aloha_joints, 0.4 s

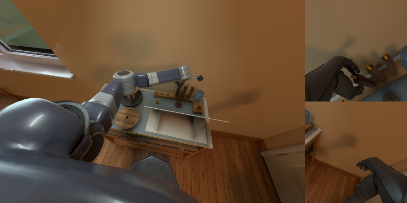R joints 86 57 -37 83 61 -95 -30, 392 -572 300, 0 0 -100, 100 0 0, 96, tips 15 -12 123, 21 106 124, 4 106 125, -13 107 122, -28 104 102. L joints 9 71 -84 55 37 -67 67, 667 54 163, 0 0 -100, -98 -21 0, 32, tips 15 -23 124, 24 -71 125, 6 -70 125, -10 -40 66, -21 -39 59. Torso joints 653. Base. Head 23 55. Camera 100 26 723, 53 23 -82, 39 -92 0
[0.159, 1.244, -1.462, 0.965, 0.649, -1.167, 1.173, 0.33, 0.015, -0.023, 0.124, 0.024, -0.071, 0.125, 0.006, -0.070, 0.125, -0.010, -0.040, 0.066, -0.021, -0.039, 0.059, 1.499, 0.999, -0.645, 1.442, 1.063, -1.667, -0.517, 1.00, 0.015, -0.012, 0.123, 0.021, 0.106, 0.124, 0.004, 0.106, 0.125, -0.013, 0.107, 0.122, -0.028, 0.104, 0.102, 0.653, 0.000, 0.000, 0.000, 0.403, 0.959]

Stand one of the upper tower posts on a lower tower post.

[0.159, 1.244, -1.462, 0.965, 0.649, -1.166, 1.173, 0.23, 0.015, -0.029, 0.124, 0.024, -0.067, 0.125, 0.006, -0.065, 0.125, -0.010, -0.041, 0.066, -0.021, -0.039, 0.059, 1.499, 0.999, -0.645, 1.442, 1.063, -1.667, -0.517, 1.00, 0.015, -0.012, 0.123, 0.021, 0.106, 0.124, 0.004, 0.106, 0.125, -0.013, 0.107, 0.122, -0.028, 0.104, 0.102, 0.653, 0.000, 0.000, 0.000, 0.402, 0.959]
